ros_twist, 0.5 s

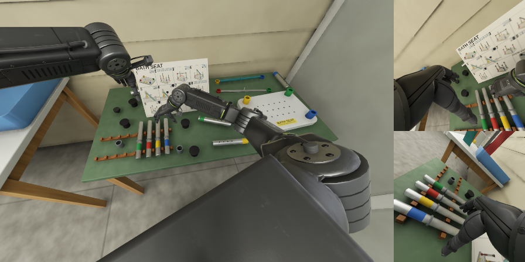R 571 -108 111, -1 1 -100, 52 85 0, 81, tips 13 -10 103, 18 89 104, 3 90 105, -11 90 102, -24 88 86. L 568 -30 343, 0 0 -100, -100 0 0, 81, tips 13 10 103, 18 -89 104, 3 -90 105, -11 -90 102, -24 -88 86. Base. Camera 117 -36 651, 49 -28 -82, -49 -87 0

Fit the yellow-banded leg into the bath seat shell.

right_twist: {linear: {x: -0.009, y: 0.085, z: 0.013}, angular: {x: -0.01, y: -0.01, z: 0.24}}
right_gripper: {position: 0.081}
right_thumb: {thumb_x: 0.000, thumb_y: 0.000, thumb_z: 0.000}
right_index: {index_x: 0.000, index_y: 0.000, index_z: 0.000}
right_middle: {middle_x: 0.000, middle_y: 0.000, middle_z: 0.000}
right_ring: {ring_x: 0.000, ring_y: 0.000, ring_z: 0.000}
right_little: {little_x: 0.000, little_y: 0.000, little_z: 0.000}
left_twist: {linear: {x: 0.000, y: 0.001, z: 0.000}, angular: {x: 0.00, y: 0.00, z: 0.00}}
left_gripper: {position: 0.081}
left_thumb: {thumb_x: 0.000, thumb_y: 0.000, thumb_z: 0.000}
left_index: {index_x: 0.000, index_y: 0.000, index_z: 0.000}
left_middle: {middle_x: 0.000, middle_y: 0.000, middle_z: 0.000}
left_ring: {ring_x: 0.000, ring_y: 0.000, ring_z: 0.000}
left_little: {little_x: 0.000, little_y: 0.000, little_z: 0.000}
cmd_vel: {linear: {x: 0.000, y: 0.000}, angular: {z: 0.000}}
